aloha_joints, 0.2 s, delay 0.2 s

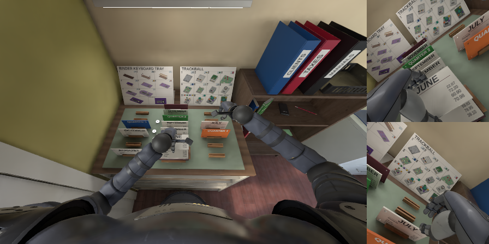R joints 30 45 -45 113 16 -69 53, 558 -216 175, 17 0 -98, 98 -1 17, 20, tips 15 30 125, 21 65 125, 4 65 125, -13 65 121, -27 67 109. L joints 8 16 -43 119 -6 -86 46, 425 52 108, -1 -6 -100, -100 2 1, 87, tips 15 6 124, 21 -97 125, 4 -96 125, -13 -95 121, -27 -93 107. Torso joints 865. Base. Head 0 54. Camera 122 0 716, 58 0 -81, 0 -100 0
[0.143, 0.273, -0.751, 2.074, -0.109, -1.493, 0.801, 0.91, 0.015, 0.006, 0.124, 0.021, -0.097, 0.125, 0.004, -0.096, 0.125, -0.013, -0.095, 0.121, -0.027, -0.093, 0.107, 0.524, 0.782, -0.789, 1.964, 0.285, -1.198, 0.924, 0.21, 0.015, 0.030, 0.125, 0.021, 0.065, 0.125, 0.004, 0.065, 0.125, -0.013, 0.065, 0.121, -0.027, 0.067, 0.109, 0.865, 0.000, 0.000, 0.000, 0.001, 0.949]

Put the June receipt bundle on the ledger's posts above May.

[0.107, 0.289, -0.753, 2.116, -0.114, -1.494, 0.808, 0.87, 0.015, 0.003, 0.125, 0.021, -0.096, 0.125, 0.004, -0.096, 0.125, -0.012, -0.093, 0.122, -0.028, -0.093, 0.108, 0.523, 0.782, -0.789, 1.967, 0.284, -1.200, 0.926, 0.22, 0.015, 0.029, 0.125, 0.021, 0.065, 0.125, 0.004, 0.065, 0.125, -0.013, 0.064, 0.121, -0.027, 0.067, 0.110, 0.865, 0.000, 0.000, 0.000, 0.002, 0.949]
